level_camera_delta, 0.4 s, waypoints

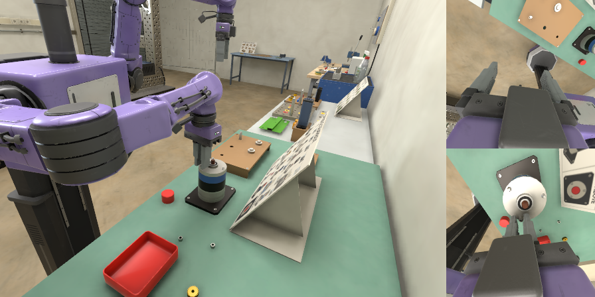R -38 349 576, 0 100 0, 80 0 -60, 15. L 4 104 1008, 0 100 0, -17 0 -99, 94. Base. Camera 488, 3 46 89, 100 -7 0

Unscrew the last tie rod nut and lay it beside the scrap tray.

R500506500500533500485 L500501500 B500500500
